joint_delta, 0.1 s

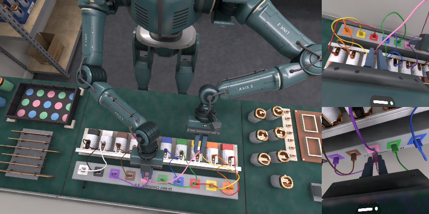R joints 59 4 -65 68 22 -75 56, 629 7 120, 60 1 -80, -2 100 0, 15. L joints 85 50 -109 122 20 -68 -85, 517 187 170, 78 1 -62, 1 -100 0, 11. Torso joints 422. Base. Camera 606 63 825, -34 -5 -94, -13 99 -1

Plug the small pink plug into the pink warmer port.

R497501500497497504501485 L500500500500500500500489 B500500500
